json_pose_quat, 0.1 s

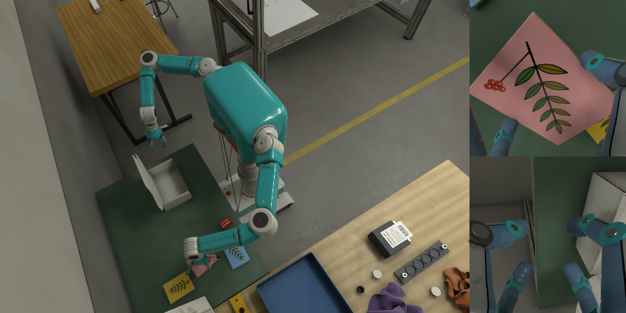R 448 -200 118, 16 20 -97, 68 69 26, 50, tips 0 -31 123, 32 0 123, 0 32 123, -31 0 123. L 501 456 74, 0 1 -100, -19 98 1, 85, tips 0 45 123, 88 0 114, 0 -53 124, -89 0 114. Base. Camera 404 814 1396, -18 -48 -86, -87 49 -9
{"right": {"position": [0.448, -0.200, 0.118], "rotation": [0.038, 0.373, 0.919, 0.125], "gripper": 0.050, "thumb": [0.000, -0.031, 0.123], "index": [0.032, 0.000, 0.123], "middle": [0.000, 0.032, 0.123], "ring": [-0.031, 0.000, 0.123]}, "left": {"position": [0.501, 0.456, 0.074], "rotation": [0.002, 0.096, -0.995, -0.003], "gripper": 0.085, "thumb": [0.000, 0.045, 0.123], "index": [0.088, 0.000, 0.114], "middle": [0.000, -0.053, 0.124], "ring": [-0.089, 0.000, 0.114]}, "base": [0.000, 0.000, 0.000]}

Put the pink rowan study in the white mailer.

{"right": {"position": [0.447, -0.201, 0.117], "index": [0.031, 0.000, 0.123]}, "left": {"position": [0.494, 0.419, 0.086], "rotation": [0.000, 0.246, -0.969, -0.002], "gripper": 0.070, "thumb": [0.000, 0.035, 0.122], "middle": [0.000, -0.038, 0.124]}}
